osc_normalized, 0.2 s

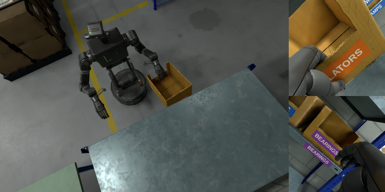R 503 -271 900, 51 -2 -86, 86 11 50, 72, tips 15 3 125, 21 90 126, 4 90 125, -13 91 122, -28 93 108. L 400 313 815, 50 2 -87, -86 10 -49, 0, tips 15 -37 124, 20 -52 125, 4 -50 125, -12 -48 121, -27 -49 109. Base. Camera 974 30 2123, -35 5 -94, 43 89 -12

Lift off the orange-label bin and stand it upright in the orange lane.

[0.000, 0.002, 0.001, 0.000, 0.000, 0.000, -0.52, 0.000, 0.000, 0.000, 0.000, 0.000, 0.000, 0.000, 0.000, 0.000, 0.000, 0.000, 0.000, 0.000, 0.000, 0.000, 0.000, 0.002, -0.001, 0.000, 0.000, 0.000, 0.99, 0.000, 0.000, 0.000, 0.000, 0.000, 0.000, 0.000, 0.000, 0.000, 0.000, 0.000, 0.000, 0.000, 0.000, 0.000, -0.001, 0.184, 0.000]
